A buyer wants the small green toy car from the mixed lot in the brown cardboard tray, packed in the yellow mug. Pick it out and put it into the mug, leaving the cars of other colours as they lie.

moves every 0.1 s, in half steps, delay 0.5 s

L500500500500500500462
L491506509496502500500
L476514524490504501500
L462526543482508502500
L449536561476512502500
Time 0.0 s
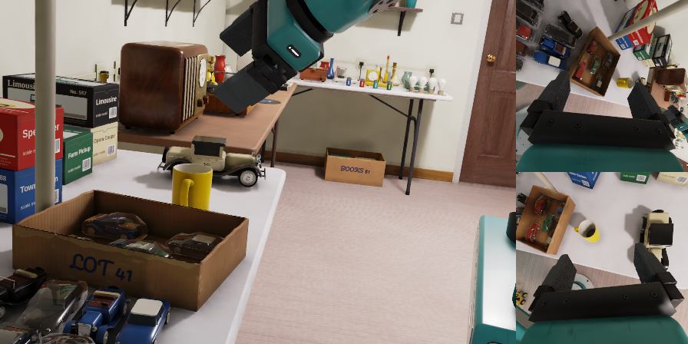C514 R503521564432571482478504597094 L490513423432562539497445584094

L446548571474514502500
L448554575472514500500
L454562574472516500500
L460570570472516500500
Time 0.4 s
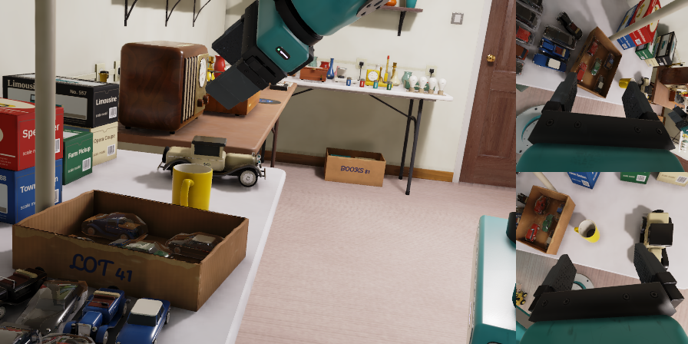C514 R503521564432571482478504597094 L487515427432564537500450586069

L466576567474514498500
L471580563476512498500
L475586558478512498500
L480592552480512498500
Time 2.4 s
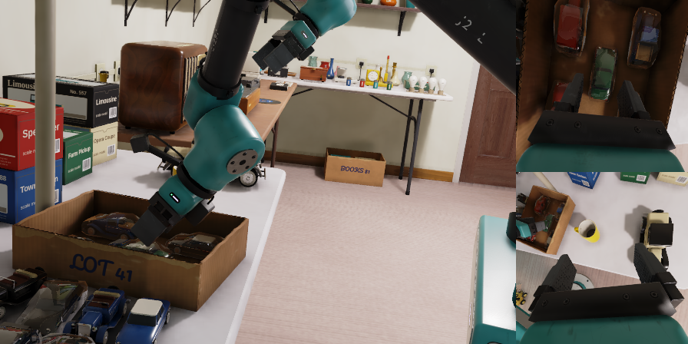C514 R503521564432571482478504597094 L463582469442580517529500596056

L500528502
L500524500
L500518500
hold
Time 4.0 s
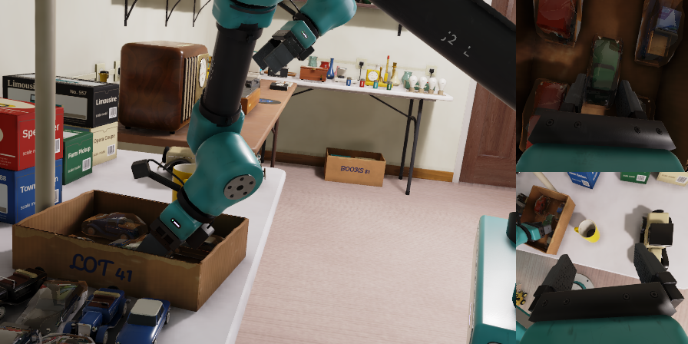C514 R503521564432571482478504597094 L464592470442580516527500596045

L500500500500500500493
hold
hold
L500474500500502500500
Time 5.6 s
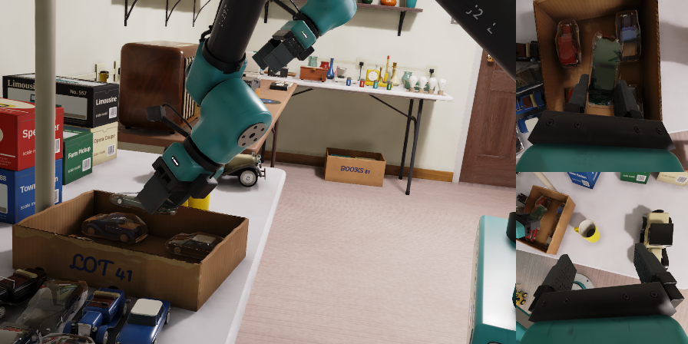C514 R503521564432571482478504597094 L464572473440579515552524582041

L502474520477530508500
L502476522475530508500
L502476524474528506500
L502476528476528506500
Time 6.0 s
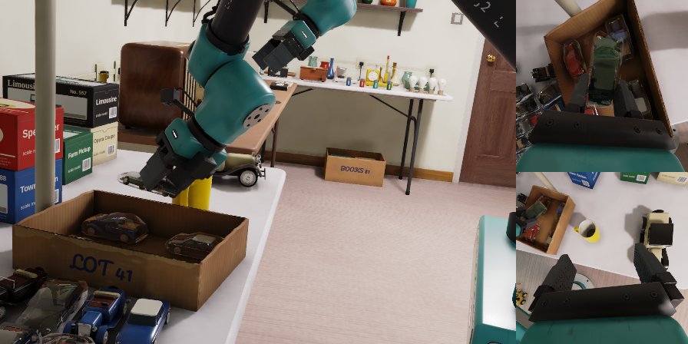C514 R503521564432571482478504597094 L464564477439578513567542561041

L502478528476528506500
L503480530475528508500
L503482530475528508500
L503482532474528506500
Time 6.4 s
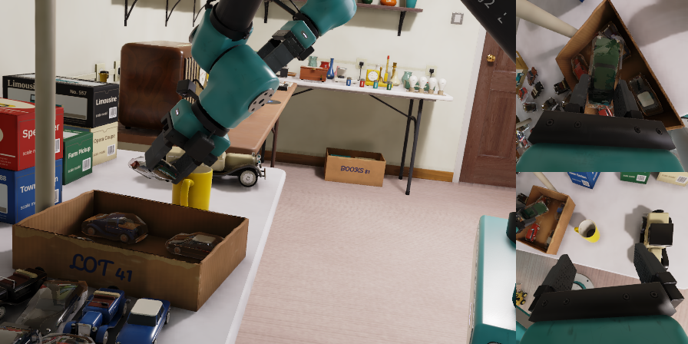C514 R503521564432571482478504597094 L465558481438577512575555535041

L503484534476526506500
L503486536476526506500
L503488536474528506500
L503488538474528506500
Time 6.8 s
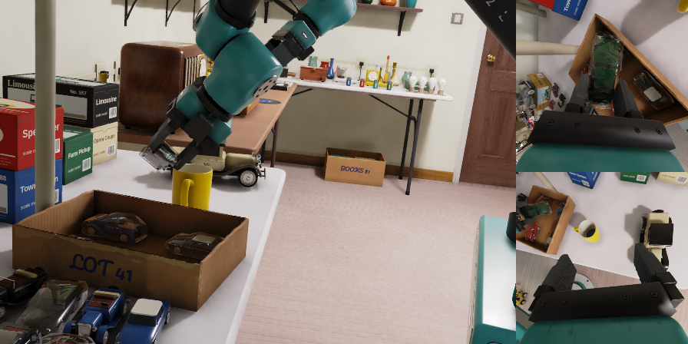C514 R503521564432571482478504597094 L465554487436576511577563511041

L503488538474528506500
L503488540474528506500
L503492540474526506500
L504494542474526506500
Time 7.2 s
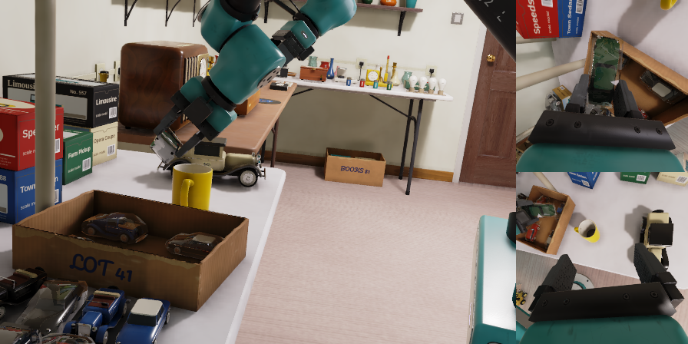C514 R503521564432571482478504597094 L466551496435575510573566480041

L504492542474528504500
L505494540474526504500
L504496542474526506500
L504496542474526506500
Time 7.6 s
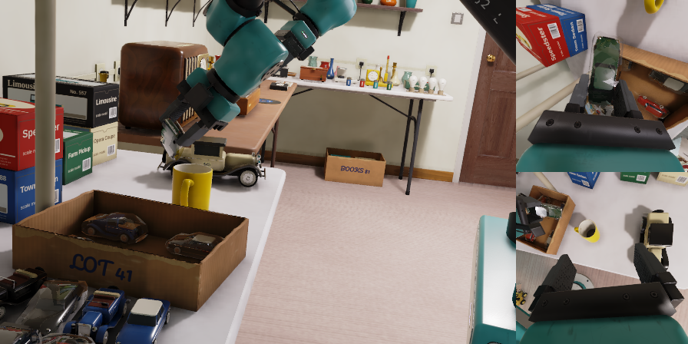C514 R503521564432571482478504597094 L466548504433574509563562453041

L503498540474526504500
L503500540472526504500
L503500540472526504500
L505502540474526504500
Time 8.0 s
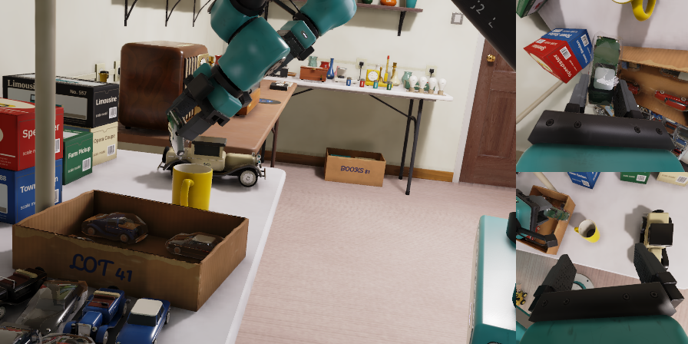C514 R503521564432571482478504597094 L467547512433574507551553432041

L503504538474526504500
L503506536472528504500
L503506534472526504500
L503508534474526504500
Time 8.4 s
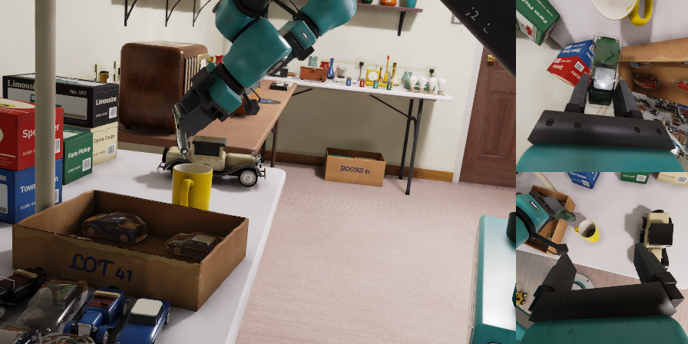C514 R503521564432571482478504597094 L468547522431572506531537412041

L503510532474526504500
L503514532478520504500
L503516532484514503500
L502512520490508501500
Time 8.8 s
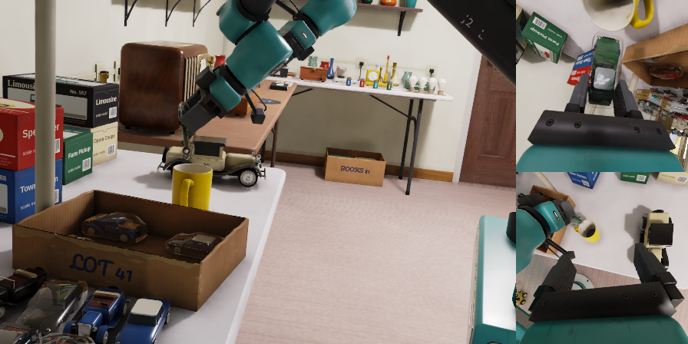C514 R503521564432571482478504597094 L468548530430572505512518402041

L501504506496504500500
hold
hold
L500508500
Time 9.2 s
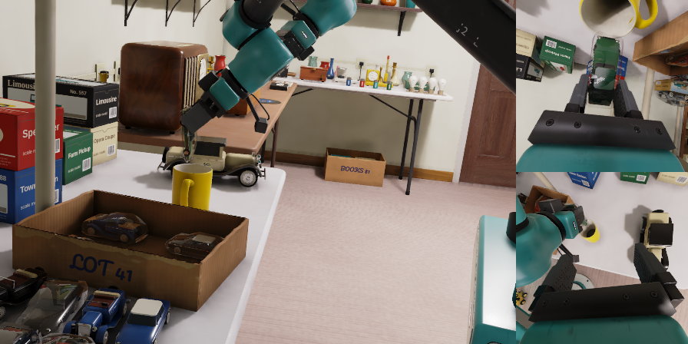C514 R503521564432571482478504597094 L469551537429570504496502400041

L500520500
L500532500
L500536500
L500538500
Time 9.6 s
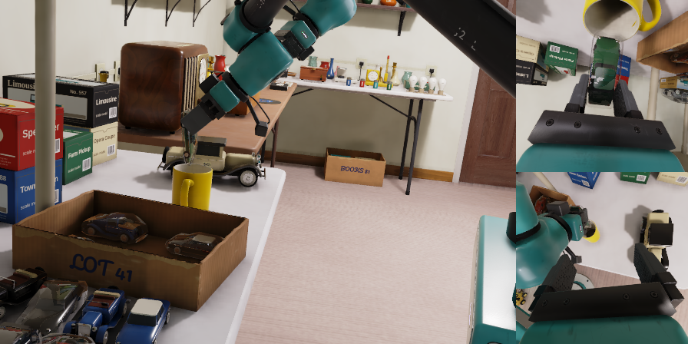C514 R503521564432571482478504597094 L469552538429570504494500400041

L500540500
L500540500
L500536500
L500530500
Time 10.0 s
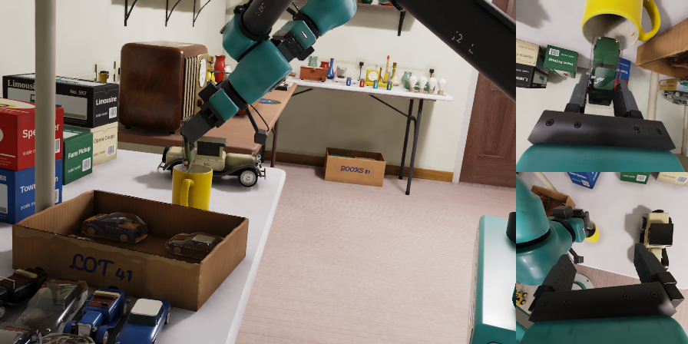C514 R503521564432571482478504597094 L469558538429570504495500400041

L500524500
L500520500
L500516500
L500514500
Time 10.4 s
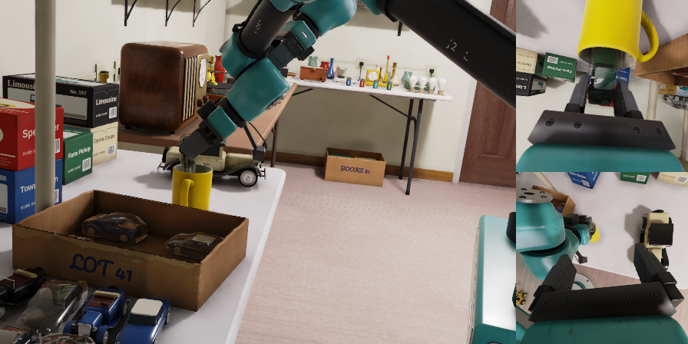C514 R503521564432571482478504597094 L469565538429570504495500400041

L500510500
L500506500
hold
hold
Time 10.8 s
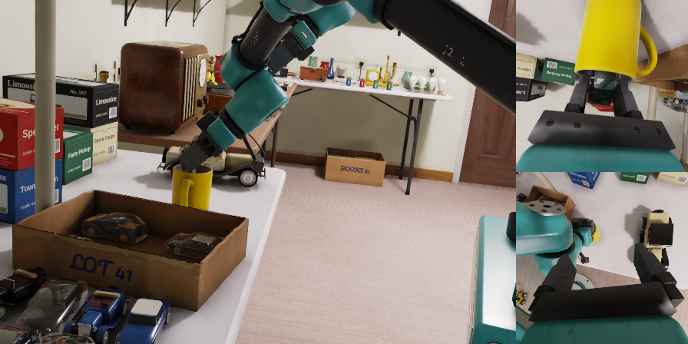C514 R503521564432571482478504597094 L469571538429570504494500400041

hold
L500500500500500500510
L500500500500500500505
hold
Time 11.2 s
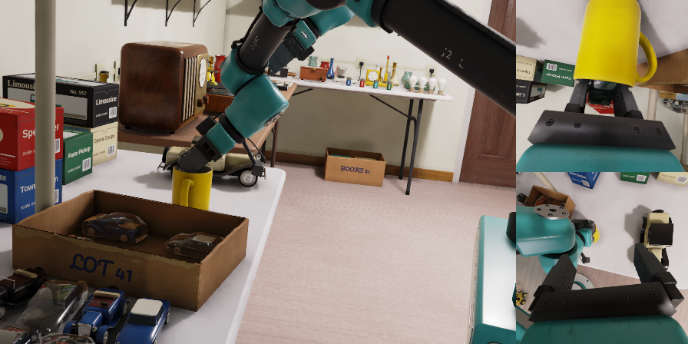C514 R503521564432571482478504597094 L469572538429570504495500400041

hold
hold
hold
L500496500
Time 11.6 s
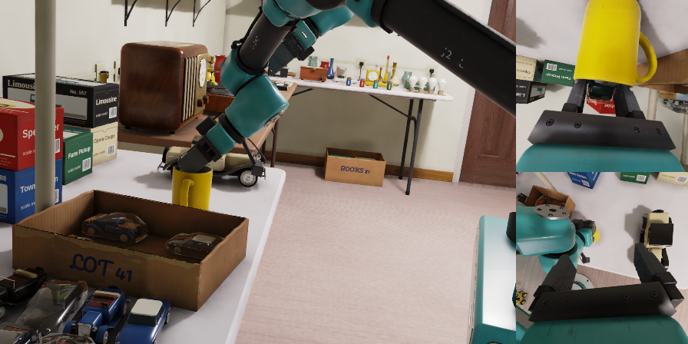C514 R503521564432571482478504597094 L469572538429570504495500400046

L500492500
L502486500
L506476499
L512468499
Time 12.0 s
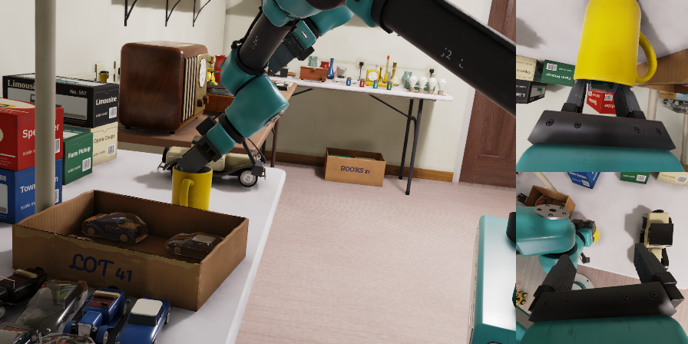C514 R503521564432571482478504597094 L469572538429570504495500400046

L518464498
L516470499
L510484499
hold
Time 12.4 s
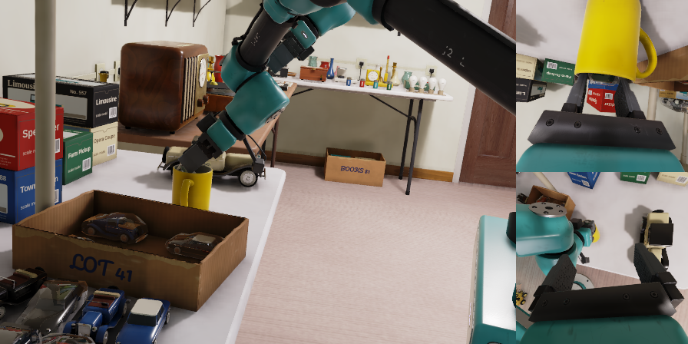C514 R503521564432571482478504597094 L470569538429570504495500400046

hold
hold
L508490499500500500540
L522478498500500500540
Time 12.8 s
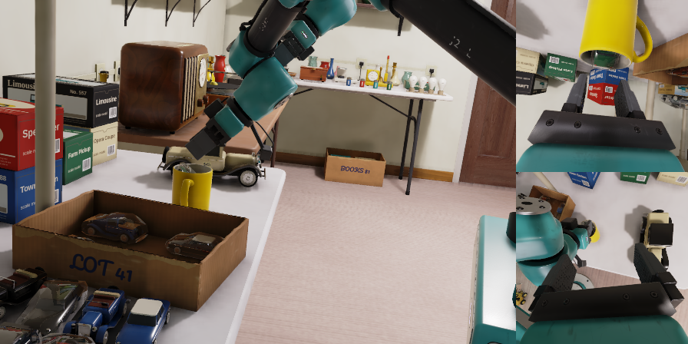C514 R503521564432571482478504597094 L473563538429570504494500400046

L540462499500500500540
L556454497500498498537
L564452496
L564458494500500500500
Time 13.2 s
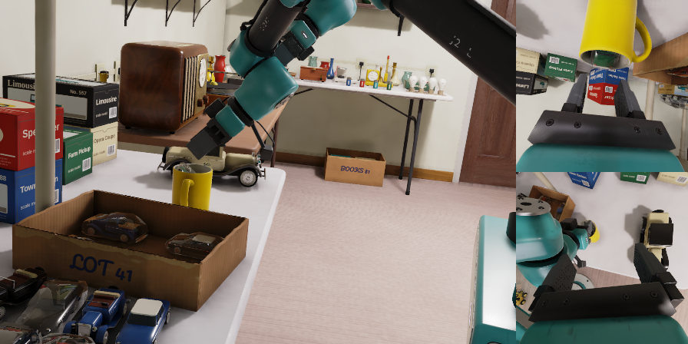C514 R503521564432571482478504597094 L473563538429570504494500400048

L550468496
L536480499
L516492499
hold
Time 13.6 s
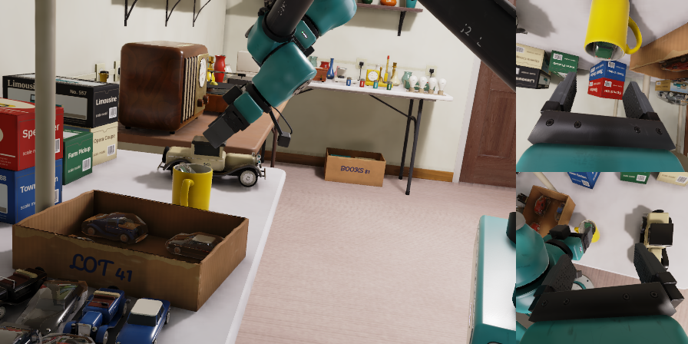C514 R503521564432571482478504597094 L484554537430571503495500400084

L500500500
hold
hold
hold
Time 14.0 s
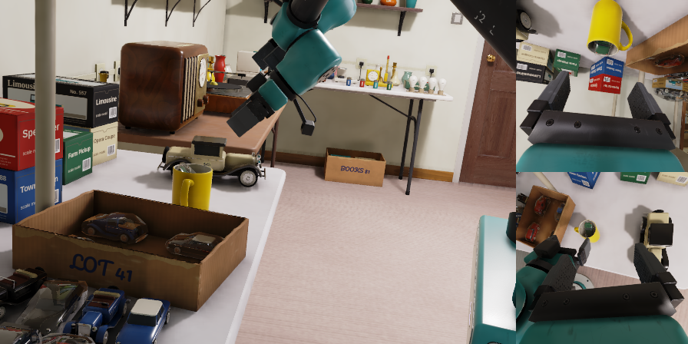C514 R503521564432571482478504597094 L493549537429571504495500400094

hold
hold
hold
hold
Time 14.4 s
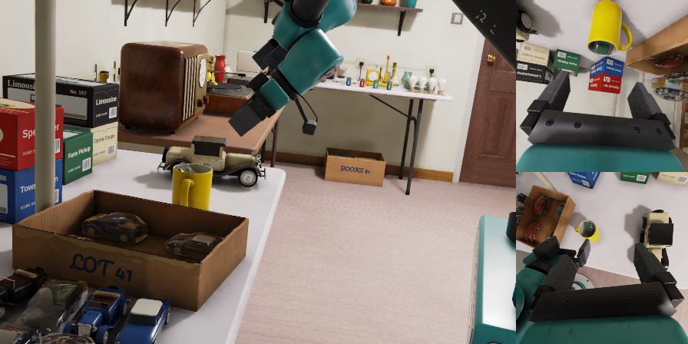C514 R503521564432571482478504597094 L493549537429571504495500400094

hold
hold
hold
hold
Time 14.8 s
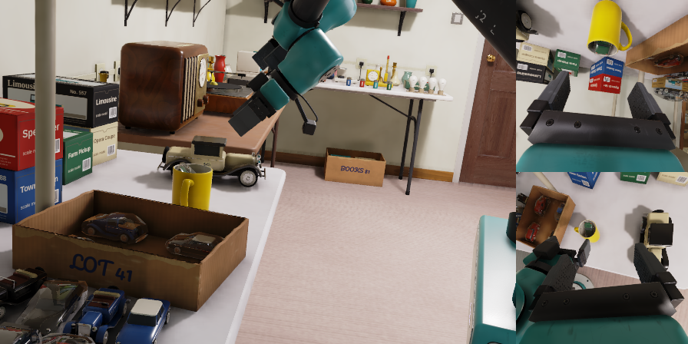C514 R503521564432571482478504597094 L493549537429571504495500400094

hold
hold
hold
hold
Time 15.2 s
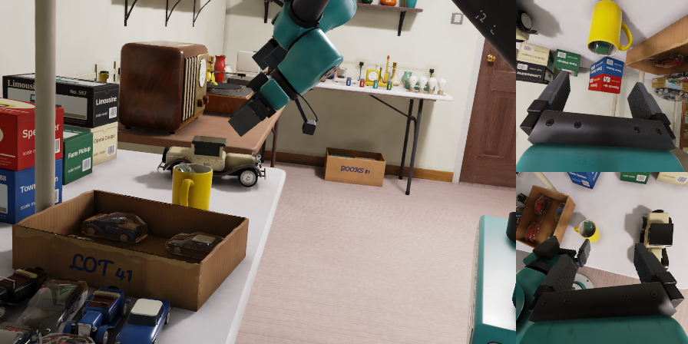C514 R503521564432571482478504597094 L493549537429571504495500400094

hold
hold
hold
hold
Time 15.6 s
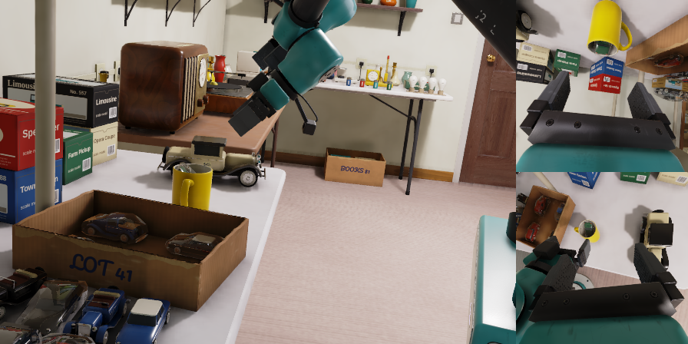C514 R503521564432571482478504597094 L493549537429571504495500400094

done
